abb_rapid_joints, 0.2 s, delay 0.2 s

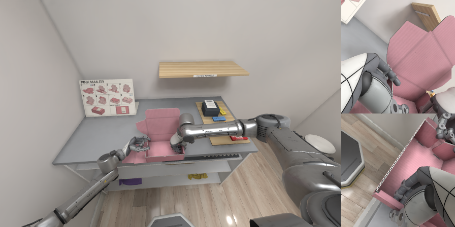R joints 55 46 -78 116 63 -69 -5, 501 -126 29, -2 -43 -90, 4 90 -43, 10, tips 17 37 132, 24 63 134, 6 65 134, -11 64 131. L joints 8 36 -42 91 -32 21 148, 538 80 74, -5 -99 -14, -100 5 2, 25, tips 14 -23 134, 18 -81 136, 7 -47 79, -11 -44 70. Torso joints 776. Base. Head -7 42. Camera 136 -9 681, 73 -9 -67, -12 -99 0
T_ROB_R: MoveAbsJ [54.9,45.8,-78.1,116.0,63.3,-69.0,-5.4], vmax, fine, tool0;
T_ROB_R: g_MoveTo 9.9;
T_ROB_R: Set_thumb [16.6,37.5,132.5];
T_ROB_R: Set_index [24.3,62.6,133.9];
T_ROB_R: Set_middle [6.0,64.6,133.9];
T_ROB_R: Set_ring [-11.1,63.7,130.6];
T_ROB_L: MoveAbsJ [8.4,36.5,-41.5,90.5,-32.1,20.7,147.9], vmax, fine, tool0;
T_ROB_L: g_MoveTo 25.0;
T_ROB_L: Set_thumb [14.0,-22.7,133.5];
T_ROB_L: Set_index [17.8,-80.9,135.6];
T_ROB_L: Set_middle [6.6,-47.0,78.7];
T_ROB_L: Set_ring [-10.9,-43.9,69.9];
Set_torso [775.8];
Set_base [0.0,0.0,0.0];
Set_head [-6.9,42.3];

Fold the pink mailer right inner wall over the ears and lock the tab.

T_ROB_R: MoveAbsJ [54.9,45.6,-78.5,115.6,63.2,-69.3,-5.5], vmax, fine, tool0;
T_ROB_R: g_MoveTo 10.3;
T_ROB_R: Set_thumb [16.3,37.5,132.9];
T_ROB_R: Set_index [23.8,62.1,133.9];
T_ROB_R: Set_middle [6.0,65.4,134.1];
T_ROB_R: Set_ring [-11.1,65.0,131.5];
T_ROB_L: MoveAbsJ [8.2,36.2,-41.5,90.3,-32.1,20.8,147.7], vmax, fine, tool0;
T_ROB_L: g_MoveTo 28.5;
T_ROB_L: Set_thumb [13.5,-20.2,134.0];
T_ROB_L: Set_index [16.3,-81.5,135.7];
T_ROB_L: Set_middle [6.6,-47.0,78.8];
T_ROB_L: Set_ring [-10.9,-44.0,69.3];
Set_base [0.0,-0.1,0.0];
Set_head [-6.7,42.4];
